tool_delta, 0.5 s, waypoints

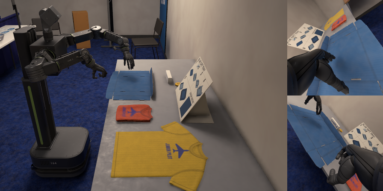R -281 656 1493, 0 100 0, 94 0 34, 20, tips 13 17 90, 14 62 91, 5 37 63, -8 34 56, -18 33 50. L -126 712 1867, 1 100 -1, -47 1 88, 81, tips 13 10 103, 18 -87 105, 3 -89 105, -10 -90 103, -24 -88 86. Base. Camera 808, 0 46 89, 100 -1 0

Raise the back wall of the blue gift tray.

R497502502500500500501t500500500i499499500m500500500r500500500l500499500 L498497502500500500499t500500500i500498500m500500500l500500500 B501499500
